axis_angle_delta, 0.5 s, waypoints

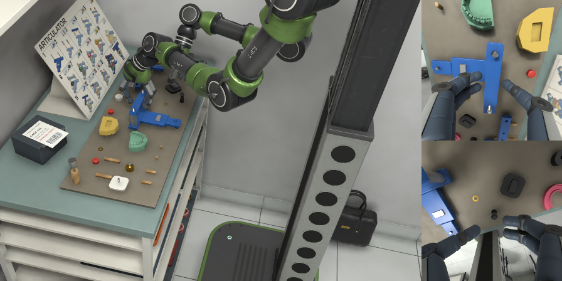R 419 -225 952, 0 1 -100, -24 -97 0, 33, tips 0 -26 129, 12 25 131, -12 24 131. L 528 -95 945, -2 1 -100, 100 0 -2, 35, tips 0 27 145, 12 -25 146, -12 -25 146. Base. Camera 102 1089 1947, 10 -72 -68, -97 -21 8

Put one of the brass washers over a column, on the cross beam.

right position: 1.5 1.1 -1.5; gripper: 3.1; thumb: 0.0 0.1 0.1; index: 0.0 -0.2 0.0; middle: 0.0 -0.1 0.0
left position: 0.1 0.2 2.2; gripper: 3.7; thumb: 0.0 0.1 0.0; index: 0.0 -0.2 0.0; middle: 0.0 -0.1 0.0
base: -0.1 0.0 0.0
